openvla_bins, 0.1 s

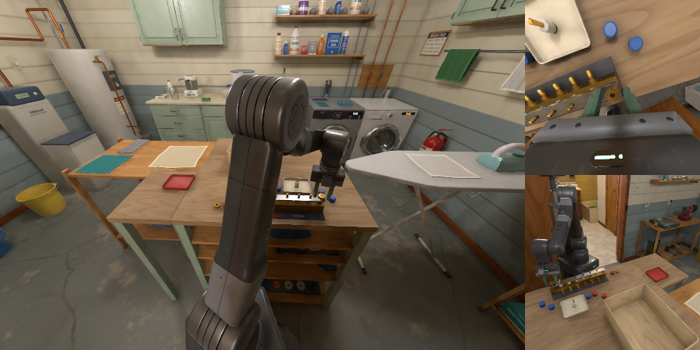R 235 81 691, 0 81 58, 95 18 -26, 39. Base. Camera 1415, 0 -81 -58

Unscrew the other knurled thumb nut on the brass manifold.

128 128 128 128 128 128 0 128 128 128
